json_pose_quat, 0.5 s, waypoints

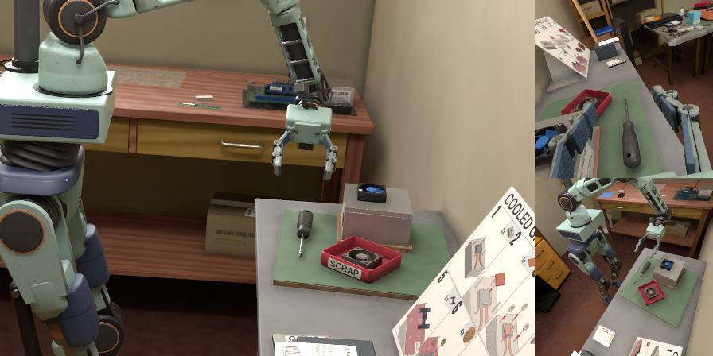R 486 -45 138, -16 -94 -32, -99 16 0, 86. Base. Camera 226 -1705 708, 11 94 -34, 99 -8 8
{"arm": {"position": [0.486, -0.045, 0.138], "rotation": [0.445, 0.524, -0.620, 0.378], "gripper": 0.086}, "base": [0.000, 0.000, 0.000]}

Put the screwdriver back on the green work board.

{"arm": {"position": [0.471, -0.044, 0.172], "rotation": [0.450, 0.521, -0.619, 0.377], "gripper": 0.089}}
